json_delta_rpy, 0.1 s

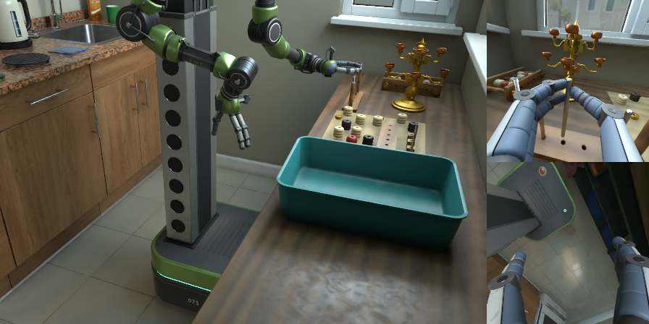R 117 -183 804, 5 -1 -100, 90 -44 4, 126, tips 0 -75 146, 12 74 147, -12 74 147. L 421 488 900, 98 17 0, 17 -98 0, 3, tips 0 11 145, 12 -9 146, -12 -10 146. Base. Camera 598 -1356 1376, -30 83 -46, 93 36 3

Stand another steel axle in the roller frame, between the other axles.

{"left": {"position": {"x": 0.4, "y": -0.4, "z": -0.2}, "grip": 0.00}}
